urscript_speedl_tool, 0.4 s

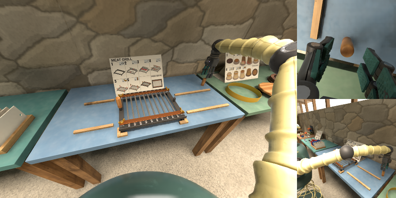R 518 409 811, 0 100 0, -21 0 98, 54. Base. Head 0 41. Camera 522, 0 65 76, 100 0 0

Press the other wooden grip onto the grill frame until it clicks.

speedl(in_tool([0.000, 0.000, 0.017, 0.00, 0.00, 0.00]), a=5)
rq_move(132)
set_base([0.000, 0.000, 0.000])
set_head([0.00, 0.00])
